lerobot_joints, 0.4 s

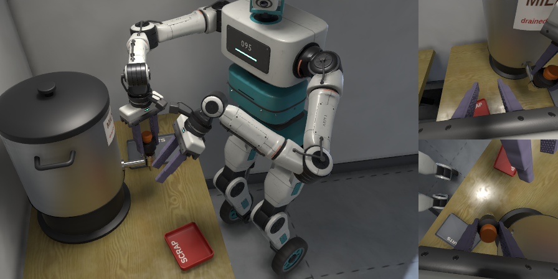R joints 90 10 -82 70 88 -98 -35, 524 -28 979, 0 0 -100, 100 9 0, 47. L joints 61 37 -51 111 -130 85 35, 574 121 1011, 59 -24 -77, -38 -92 0, 48. Torso joints 370. Base. Camera 954 859 1837, -46 -60 -66, -79 61 -1
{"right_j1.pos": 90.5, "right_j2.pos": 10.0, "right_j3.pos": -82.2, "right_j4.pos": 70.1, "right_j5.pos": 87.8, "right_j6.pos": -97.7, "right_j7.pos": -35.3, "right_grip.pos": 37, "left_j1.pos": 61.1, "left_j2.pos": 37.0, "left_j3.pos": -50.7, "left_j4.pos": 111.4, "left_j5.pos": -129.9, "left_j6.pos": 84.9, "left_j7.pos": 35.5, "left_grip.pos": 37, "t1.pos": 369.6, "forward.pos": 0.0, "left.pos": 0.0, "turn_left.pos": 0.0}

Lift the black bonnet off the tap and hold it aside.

{"right_j1.pos": 92.6, "right_j2.pos": 22.6, "right_j3.pos": -79.5, "right_j4.pos": 86.6, "right_j5.pos": 91.7, "right_j6.pos": -101.6, "right_j7.pos": -27.7, "right_grip.pos": 29, "left_j1.pos": 62.5, "left_j2.pos": 26.8, "left_j3.pos": -56.0, "left_j4.pos": 113.1, "left_j5.pos": -134.7, "left_j6.pos": 88.5, "left_j7.pos": 41.2, "left_grip.pos": 37, "t1.pos": 370.5, "forward.pos": 0.1, "left.pos": 0.0, "turn_left.pos": 0.0}
